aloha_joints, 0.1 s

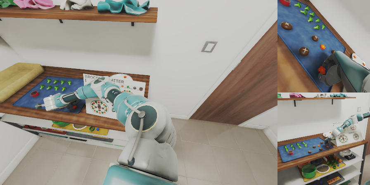R joints 66 37 -83 60 38 -76 97, 670 -349 19, -1 -2 -100, 43 -90 1, 13, tips 15 27 124, 16 66 125, 6 44 71, -10 40 63, -21 39 57. Torso joints 781. Base. Head -76 48. Camera 74 -81 641, 16 -65 -75, -97 -24 0
[1.147, 0.651, -1.440, 1.039, 0.657, -1.330, 1.701, 0.13, 0.015, 0.027, 0.124, 0.016, 0.066, 0.125, 0.006, 0.044, 0.071, -0.010, 0.040, 0.063, -0.021, 0.039, 0.057, 0.781, 0.000, 0.000, 0.000, -1.325, 0.837]

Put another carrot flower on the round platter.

[1.147, 0.651, -1.440, 1.040, 0.656, -1.330, 1.702, 0.00, 0.015, 0.033, 0.123, 0.016, 0.060, 0.124, 0.006, 0.044, 0.068, -0.010, 0.040, 0.060, -0.020, 0.039, 0.054, 0.781, 0.000, 0.000, 0.000, -1.325, 0.837]
